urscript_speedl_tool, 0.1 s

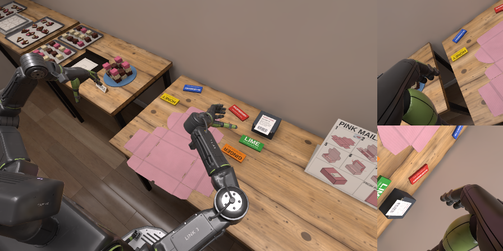R 111 747 577, 89 43 15, -33 38 87, 96, tips 15 -12 123, 21 106 124, 4 106 125, -13 107 122, -28 104 102. L -459 605 653, 0 100 0, -54 0 -84, 96, tips 15 12 123, 21 -106 124, 4 -106 125, -13 -107 122, -28 -104 102. Base. Camera 1842, -6 80 60, 100 8 0

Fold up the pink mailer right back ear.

speedl(in_tool([0.215, -0.052, 0.143, -0.07, 0.77, -0.33]), a=5) # right
rq_move(0) # right
set_thumb([0.000, 0.000, 0.000]) # right
set_index([0.000, 0.000, 0.000]) # right
set_middle([0.000, 0.000, 0.000]) # right
set_ring([0.000, 0.000, 0.000]) # right
set_little([0.000, 0.000, 0.000]) # right
speedl(in_tool([0.000, 0.000, 0.000, 0.00, 0.00, 0.00]), a=5) # left
rq_move(0) # left
set_thumb([0.000, 0.000, 0.000]) # left
set_index([0.000, 0.000, 0.000]) # left
set_middle([0.000, 0.000, 0.000]) # left
set_ring([0.000, 0.000, 0.000]) # left
set_little([0.000, 0.000, 0.000]) # left
set_base([0.000, 0.000, 0.00])
